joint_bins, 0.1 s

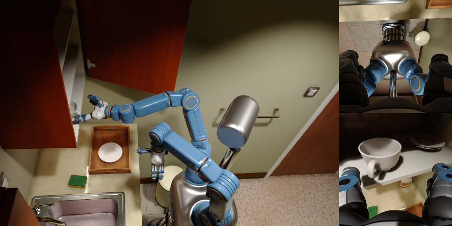R joints 24 13 35 94 74 -39 -3, 626 -314 511, 89 -38 -24, -39 -92 0, 115, tips 0 -72 115, 15 70 117, -15 71 117. L joints -65 16 -20 87 -9 93 136, 308 -34 451, 0 0 -100, 0 -100 0, 115, tips 0 72 116, 15 -71 117, -15 -71 117. Torso joints 267. Camera 472 614 1532, -18 -65 -74, -98 14 13

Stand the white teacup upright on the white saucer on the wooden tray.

123 132 129 124 132 117 123 255 128 129 129 128 126 128 128 126 128 128 128 128 128 128 128 128 255 128 128 128 128 128 128 128 128 128 128
